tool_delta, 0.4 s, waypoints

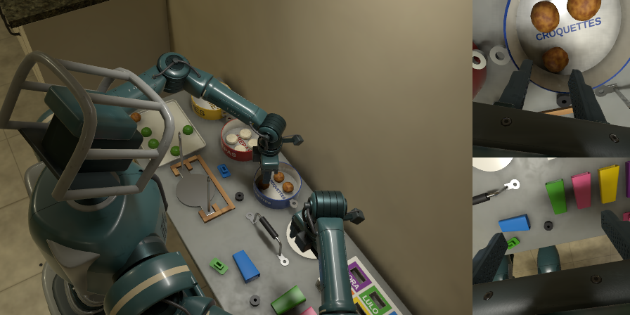R 207 968 461, 1 100 0, 50 0 -87, 110. L 135 1139 804, 0 100 0, 5 0 -100, 43. Base. Camera 1214, 3 80 60, 100 -4 0

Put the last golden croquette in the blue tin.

R500500500 L380418486499500465505
